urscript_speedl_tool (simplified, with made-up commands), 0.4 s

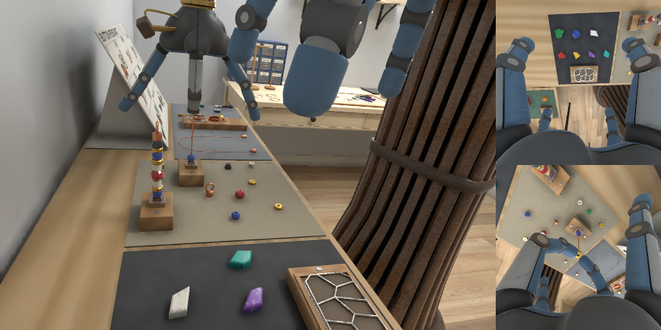R -86 170 588, 0 100 0, -16 0 99, 10, tips 0 -15 162, 125 0 173, 0 15 162, -122 0 174. L 89 27 222, -12 99 -3, -83 -8 55, 195, tips 0 110 179, 110 0 179, 0 -110 179, -110 0 179. Camera 319, 5 42 91, 99 -12 0

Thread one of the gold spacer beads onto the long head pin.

right: speedl(in_tool([0.000, 0.000, 0.056, 0.00, 0.00, 0.00]), a=5)
right: rq_move(255)
right: set_thumb([0.000, 0.000, 0.000])
right: set_index([0.003, 0.000, 0.002])
right: set_middle([0.000, 0.001, 0.003])
right: set_ring([0.002, 0.000, 0.000])
left: speedl(in_tool([0.000, 0.000, 0.000, 0.00, 0.00, 0.00]), a=5)
left: rq_move(0)
left: set_thumb([0.000, 0.000, 0.000])
left: set_index([0.000, 0.000, 0.000])
left: set_middle([0.000, 0.000, 0.000])
left: set_ring([0.000, 0.000, 0.000])
